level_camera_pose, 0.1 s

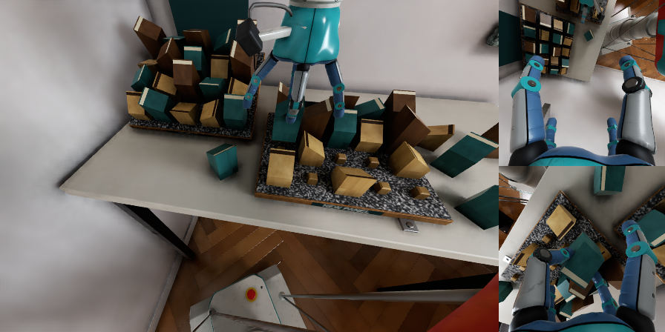R 71 151 256, 0 100 1, 18 -1 98, 38, tips 0 -25 123, 75 0 121, 0 26 123, -76 0 122. L -157 -233 260, 0 100 0, 76 0 -65, 126, tips 0 73 123, 73 0 123, 0 -73 123, -73 0 123. Base. Head -23 50. Camera 282, 0 77 64, 100 0 0
R518538314500600501518499598038t500500500i500500500m500500500r500500500 L461442315500600500576500435126t500500500i500500500m500500500r500500500 B500500500 E500500

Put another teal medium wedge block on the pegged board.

R517544314500600501518499598023t500518491m500473486 E501500
